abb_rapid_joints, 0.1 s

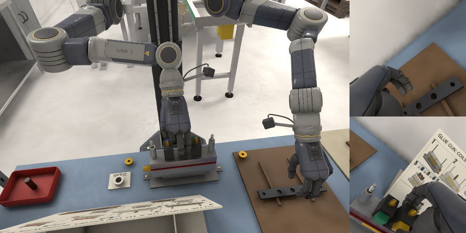R joints 16 88 -96 94 50 -78 85, 526 1 1006, 2 0 -100, 100 -1 2, 40, tips 15 18 124, 24 73 125, 7 73 125, -10 42 56, -22 41 51. L joints 48 80 -103 67 64 -38 33, 650 308 913, 4 0 -100, -100 1 -4, 40, tips 15 -19 124, 24 -74 125, 6 -74 125, -10 -40 66, -21 -39 59. Torso joints 628. Base. Camera 920 -44 1483, -72 5 -69, 11 99 -4
T_ROB_R: MoveAbsJ [15.8,88.3,-95.9,93.7,49.7,-78.5,84.6], vmax, fine, tool0;
T_ROB_R: g_MoveTo 40.4;
T_ROB_R: Set_thumb [15.0,18.0,124.2];
T_ROB_R: Set_index [24.2,73.3,125.2];
T_ROB_R: Set_middle [6.5,73.5,125.2];
T_ROB_R: Set_ring [-10.3,42.0,56.3];
T_ROB_R: Set_little [-21.8,41.5,51.1];
T_ROB_L: MoveAbsJ [48.4,79.6,-103.2,67.4,64.0,-38.2,33.1], vmax, fine, tool0;
T_ROB_L: g_MoveTo 39.8;
T_ROB_L: Set_thumb [15.0,-19.2,124.0];
T_ROB_L: Set_index [23.7,-74.0,125.0];
T_ROB_L: Set_middle [6.3,-74.0,125.1];
T_ROB_L: Set_ring [-9.7,-40.4,66.2];
T_ROB_L: Set_little [-21.0,-39.4,59.2];
Set_torso [628.4];
Set_base [0.0,0.0,0.0];

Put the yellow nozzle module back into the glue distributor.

T_ROB_R: MoveAbsJ [16.1,88.0,-95.8,93.7,49.6,-78.0,84.5], vmax, fine, tool0;
T_ROB_R: g_MoveTo 25.5;
T_ROB_R: Set_thumb [17.1,44.0,118.0];
T_ROB_R: Set_index [22.7,59.8,122.2];
T_ROB_R: Set_middle [6.0,60.9,121.3];
T_ROB_R: Set_ring [-10.5,42.2,56.0];
T_ROB_R: Set_little [-21.2,40.6,52.0];
T_ROB_L: MoveAbsJ [48.4,79.6,-103.2,67.4,63.9,-38.2,33.1], vmax, fine, tool0;
T_ROB_L: g_MoveTo 40.1;
T_ROB_L: Set_thumb [15.0,-18.9,124.0];
T_ROB_L: Set_index [23.7,-74.2,125.0];
T_ROB_L: Set_middle [6.3,-74.2,125.1];
T_ROB_L: Set_ring [-9.7,-40.5,66.4];
T_ROB_L: Set_little [-21.6,-39.4,59.3];
Set_base [0.0,0.1,0.0];
